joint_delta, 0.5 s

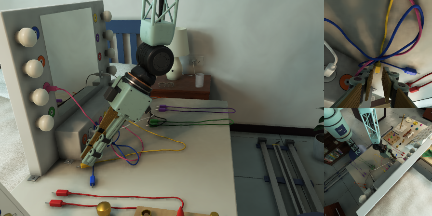R joints -11 67 105 -27 -32 6, 916 254 38, 52 35 -78, -55 83 0, 21. Torso joints 327. Camera 585 869 479, 17 -90 -41, -98 -17 -2

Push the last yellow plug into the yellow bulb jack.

R500506499507495493500
